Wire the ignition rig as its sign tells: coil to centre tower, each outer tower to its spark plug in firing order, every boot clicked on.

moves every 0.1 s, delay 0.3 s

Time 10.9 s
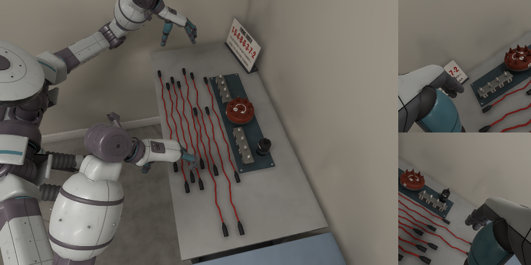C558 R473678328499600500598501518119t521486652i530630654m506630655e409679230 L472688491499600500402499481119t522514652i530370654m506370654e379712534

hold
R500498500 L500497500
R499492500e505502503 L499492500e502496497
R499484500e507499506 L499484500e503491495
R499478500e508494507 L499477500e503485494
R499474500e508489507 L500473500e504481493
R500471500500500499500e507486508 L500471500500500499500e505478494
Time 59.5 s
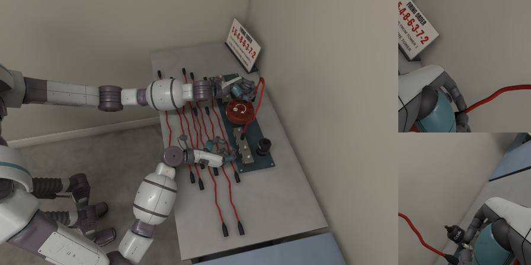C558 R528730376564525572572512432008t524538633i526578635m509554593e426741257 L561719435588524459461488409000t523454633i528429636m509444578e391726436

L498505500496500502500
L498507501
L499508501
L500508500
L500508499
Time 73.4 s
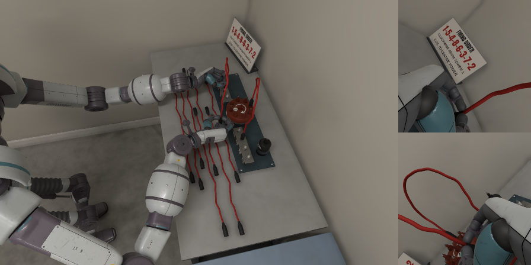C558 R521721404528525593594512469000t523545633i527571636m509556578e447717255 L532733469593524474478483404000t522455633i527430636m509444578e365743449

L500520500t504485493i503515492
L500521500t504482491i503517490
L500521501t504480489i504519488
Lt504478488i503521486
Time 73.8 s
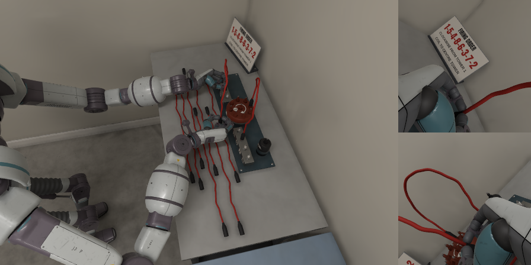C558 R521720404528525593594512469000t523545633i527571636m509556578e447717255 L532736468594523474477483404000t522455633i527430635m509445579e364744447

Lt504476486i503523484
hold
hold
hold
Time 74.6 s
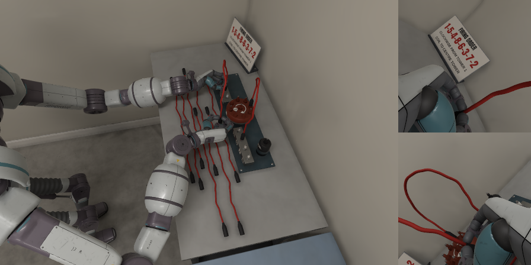C558 R521720404528525593594512469000t523545633i527571636m509556578e447717255 L532737468594523474477484404000t524455632i528431635m509445579e364744447

R510497504500504500500 L498499501t501508501i499491500m500500504
R519494507500508500500 L496498501t501507502i499493501m500500503
R528494513500514500500t502507497i501493496e500524543 L489496504t500502500i500498500m500500505
R535495518500520500500t502509496i502491495 L481495506
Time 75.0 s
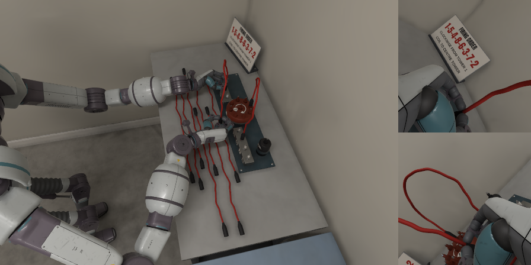C558 R522721404528525593594512468000t523545633i527571636m509556578e448718257 L532737468593525474478483404003t524459632i527425635m509446588e364744448

R536500523500523501500t502510496i502490495 L472494508t500499500i500501500
R536499525501523500500t502512495i502489494e505514572 L464493507500501500500
R536501528501522500500t502513494i502488493e507505575 L456491503501505499500e456504529
R538500529500520499500t503514493i503486492 L451491498503510499500
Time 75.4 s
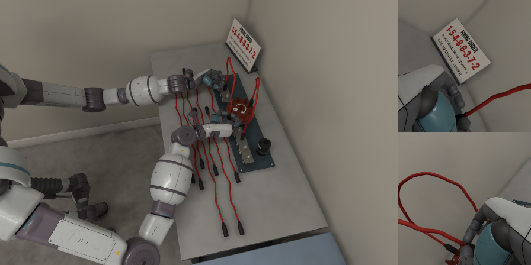C558 R533719408544525586587512452000t523545633i527571636m509556578e448725271 L527736470593524474478483404009t524463633i526421635m509446592e360745450

R535501528500513500500e499501566 L455494494503511499500
R529502523e496501548 L464495492502510499500
R521503515500502500500 L476498490501508499500
R516501510 L484498491501505500500
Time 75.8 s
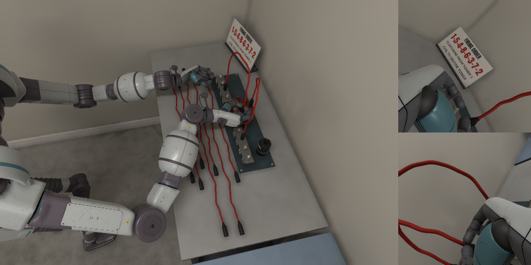C558 R550719418567525570570513429000t523546633i527571636m509556579e450728300 L510732470592524469472485405008t524462633i526421635m509446593e343747460

R508501506 L491500494500503500500
Rt502510496i501490495
R500501500t502506498i500494497 L500501501500501500500
hold
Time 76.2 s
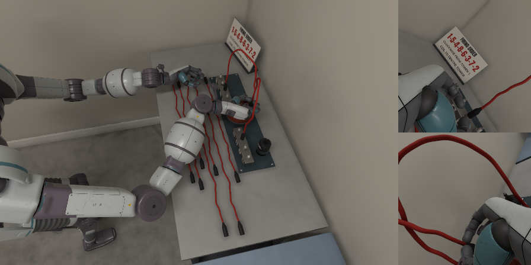C558 R560720426570525567566513426000t523546633i529571636m509556579e449726315 L498730466589524460462488408008t524462633i526421635m509446593e330745467

L500500500
Rt502507497
hold
hold
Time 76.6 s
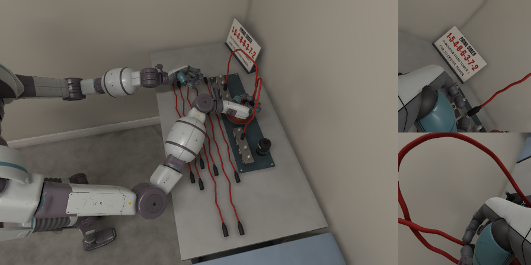C558 R560720426570525567566513426000t523546633i528571636m509556579e449726315 L498731466588524459461487409008t524462633i526421635m509446593e330745468

hold
hold
hold
R499502500501500501500
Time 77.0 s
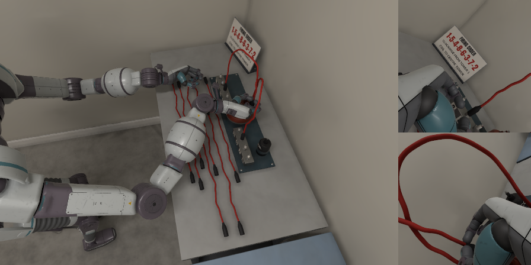C558 R560720426570525567566513426000t523546633i528571636m509556579e449727315 L498730466588524459461487409008t524462633i526421635m509446593e330745468

R499504500
R499506500501500501500
R500507500
R500508500
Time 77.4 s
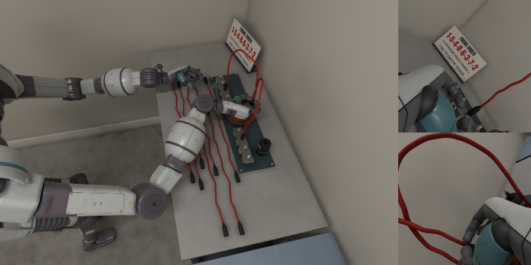C558 R560720426570525567566514426000t523546633i528571636m509556579e449727315 L498730466588524459461487409008t524462633i526421635m509446593e330745468

R500508500
hold
R500501500
hold
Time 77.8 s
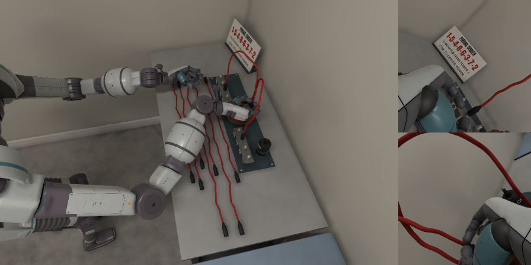C558 R560724426570525567566515426000t523546633i528571636m509556579e448728315 L498730466588524459461487409008t524462633i526421635m509446593e330745468

hold
R500506500t502508496i501492496
R500511499t502511495i501488494e494507502
R499515499t503512494e490511503
R499517499t503513494i503487493e490512504
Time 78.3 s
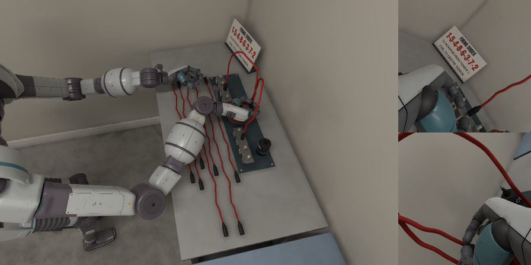C558 R560724426570525567566515426000t523546633i528571636m509556579e447729315 L498730466588524459461487409008t524462633i526421635m509446593e330745468

R499521499t503516492i503485491
R500522500t503518490i504483489
R500521500t503520489i504481488
R500519500t504522487i505479486
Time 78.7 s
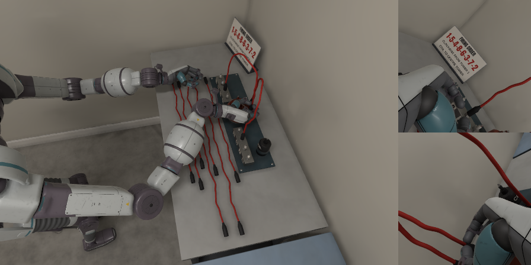C558 R559728426570524567566514426000t524546633i528571636m509556579e444732317 L497730466588524459461487409008t524462633i526421635m509446593e330745468

Rt504525486i505477484
hold
hold
hold
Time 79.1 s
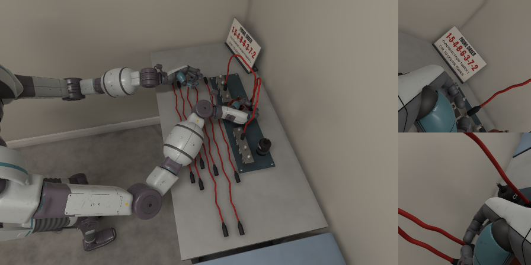C558 R559729426570524567566514426000t524546633i527571636m509556579e444732317 L497730466588524459461488409008t524462633i526421635m509446593e329745468

hold
R500512499t503524487i504477485 L497497504501500501500t500502500i500498500
R500507499t502515496i501485497m500499503 L491493508503502502500t500506500i499494500
R500503499t500492514i496510514m500498509 L485492511508505506500t500510501i499491500
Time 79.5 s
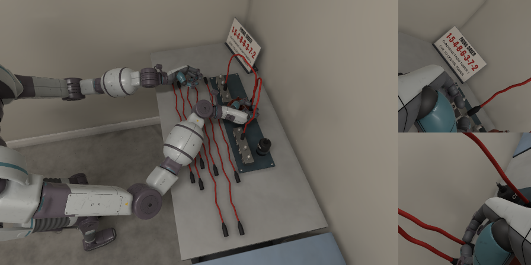C558 R559729426570524567566514426000t525546633i528571636m509556579e444732317 L497730466588524459461488409008t524462633i526421635m509446593e329745468

R500500500t494471519i494532518m500499508 L481493512513507510500t500511502i499490500e483460544
R500501501t494466515i495534513m500500508 L481495513516508512500t499511503i498490503
R499498499t500474506i498523504m500500507 L482498513516509512500t498510508i498491508
R491498492t502489501i500507500m500500505 L482500511516510512500t496510513i497492513
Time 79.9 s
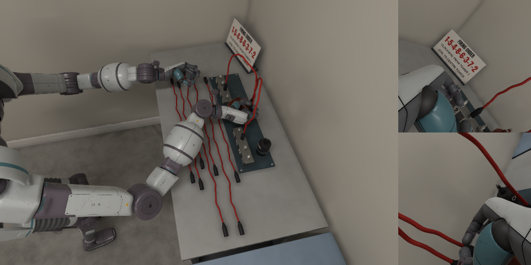C558 R559729425570525567566515426012t523536647i524583651m509554586e444733316 L491727469584535458457494410022t524471634i525412635m509446593e324736479

R485494485e497506481 L483499509516510512500t498508514i498491515
R478489478e496508473 L485499508516510512500t500507510
R473484474e495509468 L486500508516509512500t502504505i500496504
R465484467498498501500e493510459 L486501508516509512500t501502502i500499501
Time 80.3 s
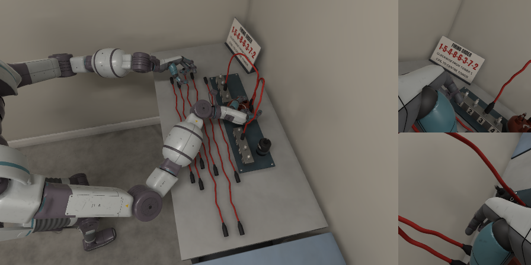C558 R556727423570525567566515426048t522511653i522605654m509554593e443734313 L483728474571558459446506416042t521485648i522399650m509446593e319720493

R461482462496496501500e494507449 L487500507516509512500t502501500
R462484461490489502500e499496438 L487500507516509512500t501501500
R467488464484482503500e506483431 L487501506516509512500t499500500
R471490467480478504500e510471430 L488502506516509512500t498500500
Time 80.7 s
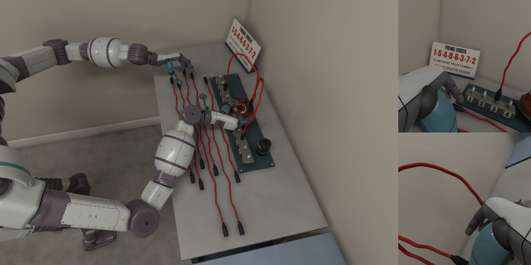C558 R545722412569527568567514427048t522511653i522605654m509554593e442737302 L478729477556575465436513424048t522489654i521395654m509446593e318710499

R472494471479478504500e511465435 L488504506516509512500
R474495474479478503500e511461441 L488504506516509512500
R474498475478478502500e509459446 L488505506516508512500
R475498475477479501500e508458453 L488505506516508512500
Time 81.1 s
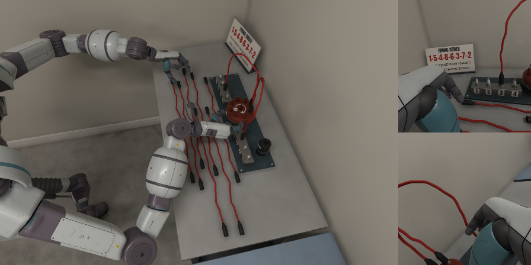C558 R529717396547548574584500446049t522511653i522605654m509554593e444728270 L471730481536591480423517439048t522489653i521395655m509446593e319698504

R475499476476480501500e507458460 L488504506516509512500
R475501477475481500500e506461467 L487506506516509512500
R474503478475482500500e505464473 L487507506516508512500
R473506478474484500500 L486510506516508512500
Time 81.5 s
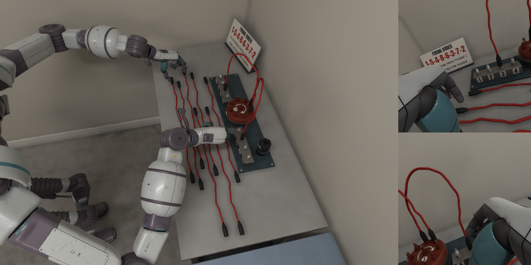C558 R517717386527571565596488474049t522511653i522605654m509554593e448712251 L465733484519598498413516453048t522489653i521395655m509446593e321692505

R472507478473486499500 L486510506516509512500
R470510478471488499500 L485513506516509512500
R469512477470490500500 L486514506515508512500
R468516477470493501500e510487508 L488516505513507510500
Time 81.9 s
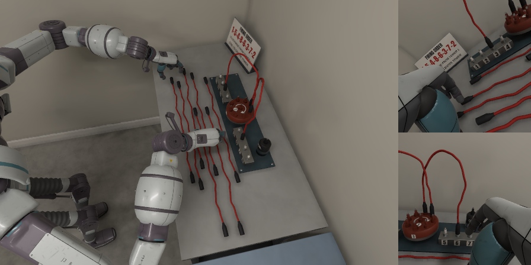C558 R506720376516590541598482501049t522511653i522605654m509554593e450700242 L458736487503598520406509468048t522489653i521395655m509446593e323689506

R468520477470496501500e511493514 L491516504510505508500
R467527477469499502500e512499521 L493516503506503504500
R467531478469501504500 L496514502
R473532481474502504500 L498508501
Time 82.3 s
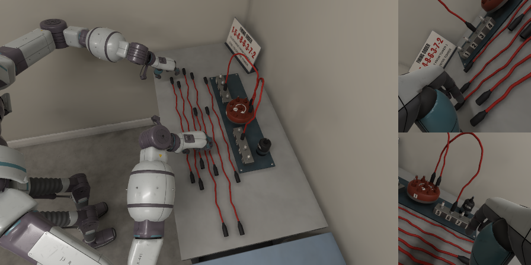C558 R494726366514599508597484517049t522511653i522605654m509554593e452696242 L453741490493593536403501478048t522489653i521395655m509446593e324688506

R480532487480502504500 L500503500
R489527492486501503500
R495521496490501503500
R499512499
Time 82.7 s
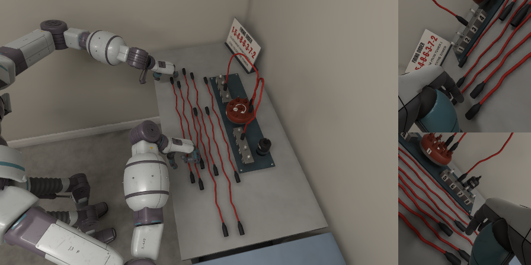C558 R482738355511595471598495520049t522511653i522605654m509554593e455698250 L451746491492591540402500479048t522489653i521395655m509446593e323690506

R499505500
hold
hold
R500509500e500500500 L499508500
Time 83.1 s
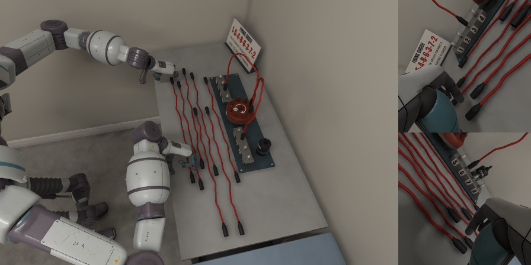C558 R480745353508591460598500520049t522511653i522605654m509554593e456701256 L452746491492591540402500479048t522489653i521395655m509446593e323690506

R500516500 L498517500500500501500
R500513500499500500500 L498520500e500504499
R501506500 L500516500
R501507500 L500513499
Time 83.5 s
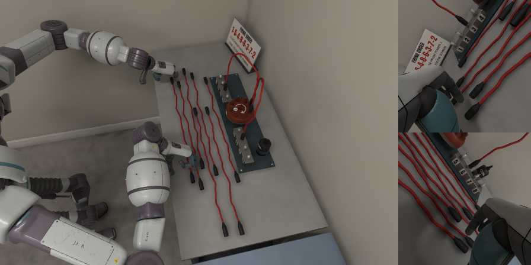C558 R480748353507591460598501520049t522511653i522605654m509554593e456702255 L451749491491591540402499479048t522489653i521395655m509446593e323691506

R500512500 L499511499
R499513500 L494507498
R499511500 L488502498
R497506500 L483500497
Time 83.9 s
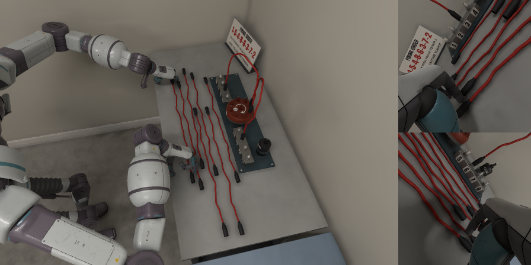C558 R480752353507591459598501519049t522511653i522605654m509554593e455703256 L451755490491591539402499479048t522489653i521395655m509446593e323692505

R494502499 L481500497
R492500498 L482500497
R492499498 L485499497
R496490499 L493490499
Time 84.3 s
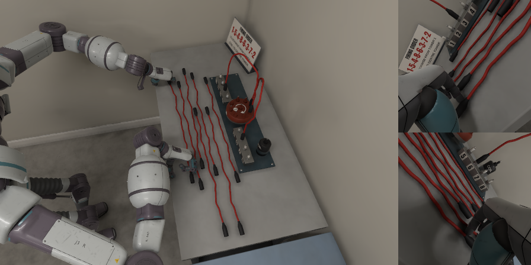C558 R479755353507591459598501519049t522511653i522605654m509554593e454705256 L446755489491591540402499479048t521489653i521395655m509446593e320692506

R501482500e505491500 L499482500e500490503
R502485501 L502485500
R501494500500500500500 L501495500
hold
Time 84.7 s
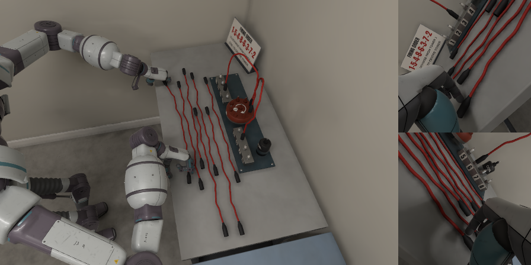C558 R477752352508591459598500520048t522511653i522605654m509554593e454705255 L441752488491591540402499479048t521489653i521395655m509446593e314691507

hold
R502501500t500501499i500497497 L502500500500498500500t500499499i500502499
R504502500500501500500t500505494i500494491 L504501500500496500500t501496494i501505493
R506503500500502500500t502509486i502492486 L506503499500494500500t502491486i502508487
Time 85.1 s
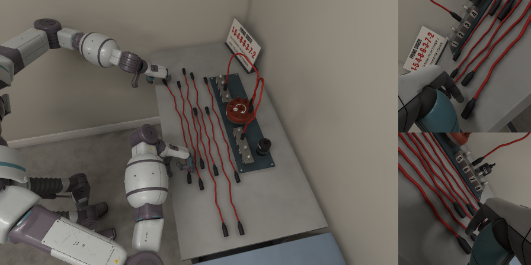C558 R477750353508591459598500520048t522511653i522605654m509554593e455703255 L441750488491591540402499479048t521489653i521395655m509446593e315689507

R508504499500503500500t502511482i502492485 L508504499500493500500t502490482i502508484
R509504499500503500500t501508487i502491490 L508504499500493500500t501492487i502508488
R508504499500502500500t501508494i502491496 L509503499500492499500t501492493i502508494
R507504499501502500500t500509498i501490499 L508503499500492500500t500491498i501509498
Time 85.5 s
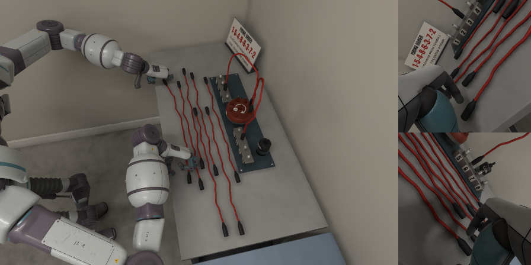C558 R479750353507591459598500518035t523519643i523596642m509554593e455703255 L443751488488592539404499473035t523481643i523404644m509446593e318690507

R508504499501503500500t500508500i501495500 L508503499501493500500t500491499i501510500
R508503499t500505500i501495500 L507503500501494500500i501505500
R506503500500502500500t500501500i500496500 L506503500500495500500t500499500i500504500
R504502500 L505502500500495500500i500502500
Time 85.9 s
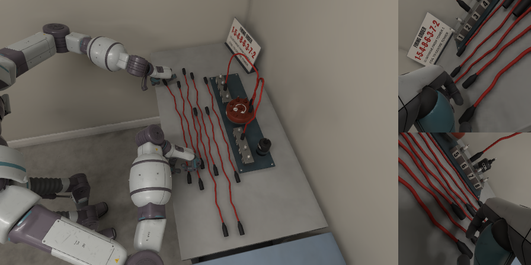C558 R482752352505591460599500514018t524530633i525584635m509554593e455703256 L446752488484592537407499463019t524470633i525415635m509446593e324693505

R503503500500501500500t500502500i500498500 L504503500500496500500t500499500
R502509499t500504500 L502509500t500497500
R501516500t500500499i500498499 L501516500t500499499i500502499e501504498
R500517500t501504498i501495498m500500498 L500517500t501496498i501506498m500500497e500504499
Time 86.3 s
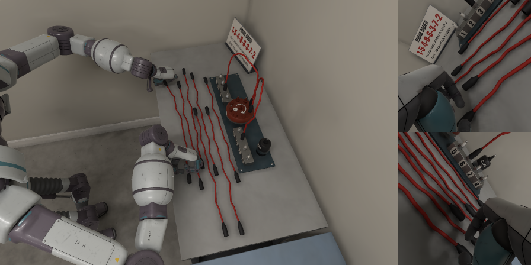C558 R485753352504591459599501511013t524533634i526580635m509554593e455704256 L449753488481592536411499455013t524466633i526420635m509446593e329696503

R500512500t500502500i500501500m500501500 L500513500t500498500i500500501m500500501e500503499
R500506500t500502500i500498500m500500499 L499507500t500498500i500501500m499500500
R500502500t500500501i500503502m500500501 Lt500500501i500497501m500500502
Li499497501
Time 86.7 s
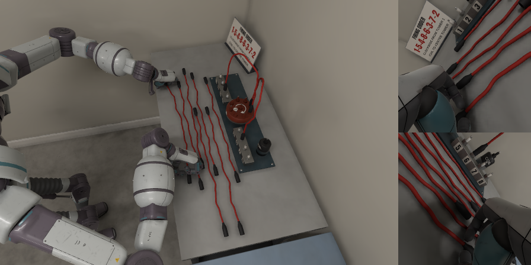C558 R485759352504591459599501511008t524537632i527577634m509554592e454706256 L449759488481591536411499455007t524463632i527424634m509446591e330698502

Li499497501
Rt500502500i500500501 Lt500498500i500500501
Rt500505500i500496501 Lt500495500i500504501
Rt500505500 Lt500495500
Rt500504500i501496501 Lt500496500i501504500
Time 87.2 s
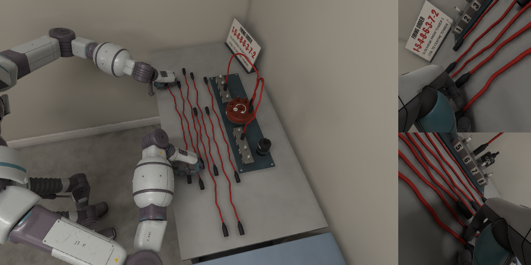C558 R485759352505591460599500511008t524538633i527577635m509554593e454706256 L449759488482592536411500455008t524462633i526422634m509446593e329698502

Rt500503500i501495500 Lt500497500i501504500
Rt500503500 Lt500497500i501504500
Rt500503500i501495500 Lt500502500i500499501
Rt500499500i500499500 Lt501493496i501507497m500500498
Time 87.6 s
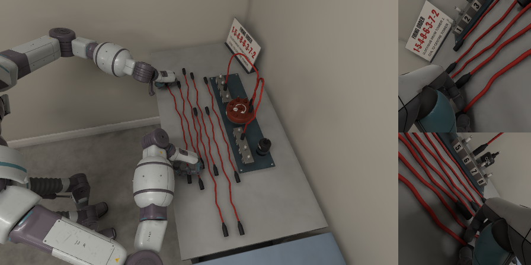C558 R485759352505591460599500511001t524543633i527574635m509554593e454706256 L449759488482592536411500455000t524457633i527427635m509446593e330698502

Rt501508495i502491495m500500498 Lt502484491i503516491m500501496
Rt502518490i503482490m500499496 Lt503477487i504521487
Rt503524485i505476485 Lt503478488i503521487m500500496
Rt504522487i502478486m500500496 Lm500500496
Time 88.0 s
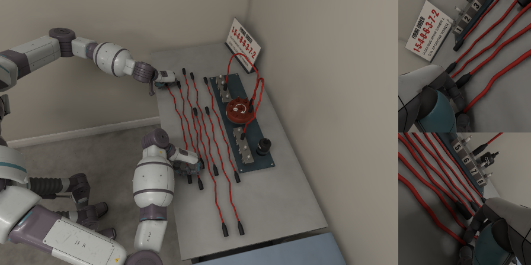C558 R485759352505591460599500511000t524544633i527573635m509554592e454706256 L449759488482592536411500455000t524455632i528429634m509446591e330698502

Rt504521488i500479487m500500496 Lt504482491i503518490m500500496
Rm500500496 Lt503483492i502517491m500500496
Rm500500496 Lt504481490i504519489m500500496
Rt507522487i505478486m500500496 Lt504478488i504522487m500500496
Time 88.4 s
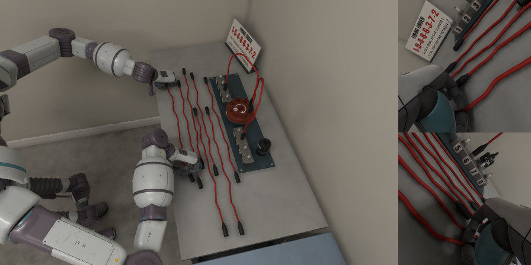C558 R485759352505592460599500511000t521547632i528571634m509554587e454706256 L449759488482592536411500455000t523454632i528429634m509446586e329698502

Lm500500496
Rm500501497 Lm500499497
R501500498501500500500t506519489i504480488 L501500500499500499500t504480489i503520488
R501495498505500499500t506517491i504482490m500501498 L501495499496501496500t504483491i503518490m500498499
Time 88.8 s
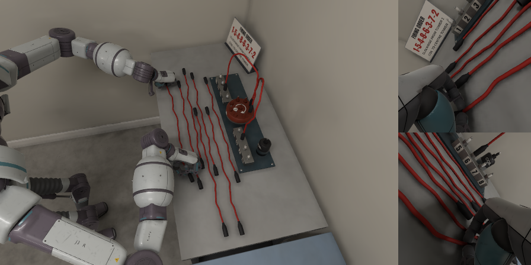C558 R485759352505591460599500512000t521547632i527571635m509554582e454706256 L449759488482592536411500455000t523454632i528429634m509446581e329698502

R502488496510498497500t505515492i503483491m500501498e494489477 L502489499493504493500t503484492i502516491
R504480494516494495500t505514493i503485492 L503482498489507489500t503487494i502514493m500499499
R507475492520492494500t504510495i502488494m500501499 L505479496486510487500t503491496i502510495m500499498
R508476491521491494500t504512495i500488494 L507480494485512485500t503490496m500500499
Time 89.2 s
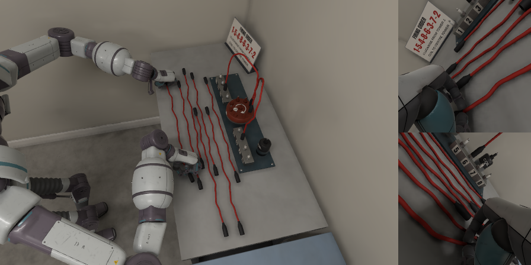C558 R486757352507594466599497513000t521547632i527571635m509555579e453705252 L450758488487594531410502457000t523454632i528430635m509444579e326697503

R512478490521490493500t504513494i500487493 L511482493485512484500t503489495i501512494
R514481490521490492500t504514493i502486492 L513484492485512484500t503488494i501513493
R516481489522492492500 L515485489484511484500t503486493i502514492m500500501
R517481489523494492500 L517485486484508483500
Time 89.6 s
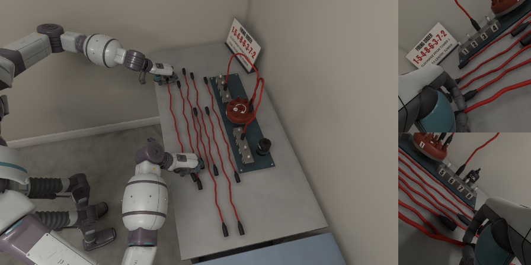C558 R490748350518598495596483522000t522546633i527570635m509556578e445696232 L454750484510599513406513469000t523454633i528429635m509444577e314694506

R518482490524497493500 L519486482483503483500i502514493e493507498
R520483491524500494500 L521486478482499484500
R522485493524504495500e485488482 L522488475482496486500
R523487494524507496500 L523490473482493488500
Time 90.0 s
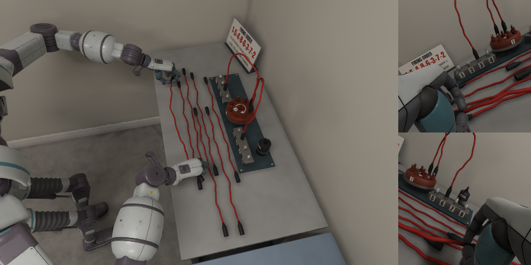C558 R497740347528592527592466522000t522547633i527570635m509556578e434686215 L462743478533594490408529475000t523454633i528430635m509444578e308694506

R523488495523509497500 L523491470482491490500
R523488497522510498500 L524491468481489491500
R523489499522511499500 L524492466482488492500
R522491501521512501500 L524493465482487493500
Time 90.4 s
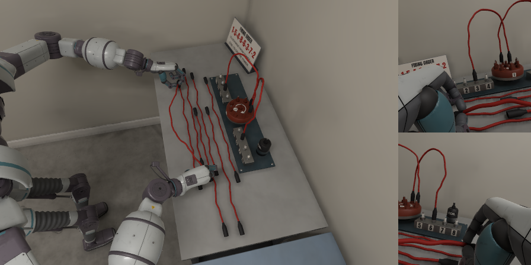C558 R507733346536578552590457501000t522547633i527570635m509556578e429683210 L472738466550582471416536459000t522454633i527430636m509444578e312707501

R522493502521513502500 L523494464482487494500e523552460
R521493505520513502500e505525515 L522495464482487495500e526549456
R520494507520514503500e507527519 L522495462481487496500e528548451
R519494509519514504500 L521496460481487497500e529547446
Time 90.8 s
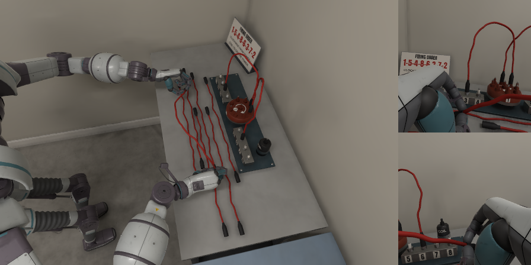C558 R515729347543562565589461478000t522547633i527570635m509556578e429688211 L481735454562569462427531439000t522454633i527430636m509444578e318722491

R519496513519514505500 L520497460481487497500e528543442
R520496519519514505500 L518497460481488496500e525540439
R523497527519514505500 L516498460482489495500e521537436
R527499537519513505500 L513499460482489494500e516535433
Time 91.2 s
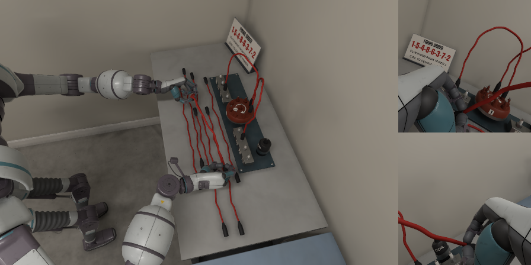C558 R524726350554545571584476452000t522547633i527570635m509556578e431699218 L491732438572554457441515421000t522454633i527430636m509444578e329741472

R530500544518513505500 L511500462482490493500e511531432
R531502549516512506500 L507501467484491492500e506525440
R529503546512509505500e513535570 L504501475489493494500e502516459
R527504537e503532560 L501500488494496496500t504488494i503513493e501507481
